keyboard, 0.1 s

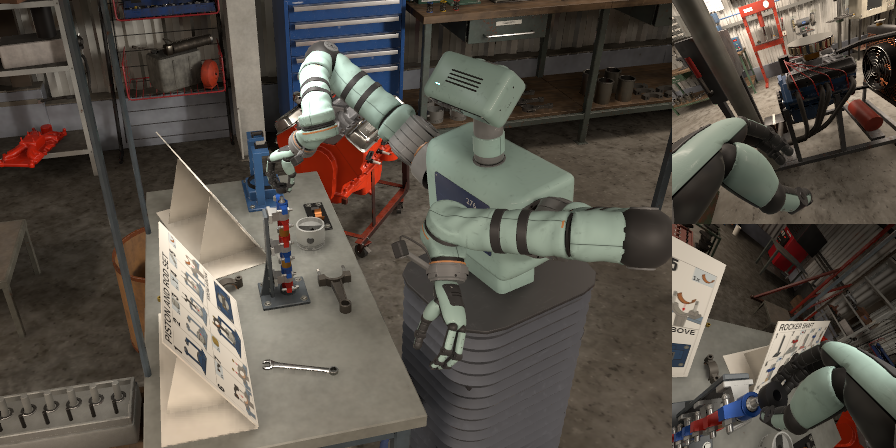R -140 759 1388, -3 100 3, -82 -4 58, 23, tips 12 20 105, 20 56 106, 5 55 106. L 132 738 797, -42 88 -22, -48 -1 88, 38, tips 13 -14 105, 20 -65 105, 5 -64 106. Base. Camera 1074, -1 53 85, 100 2 0

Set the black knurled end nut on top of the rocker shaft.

R> f2 s1 x15
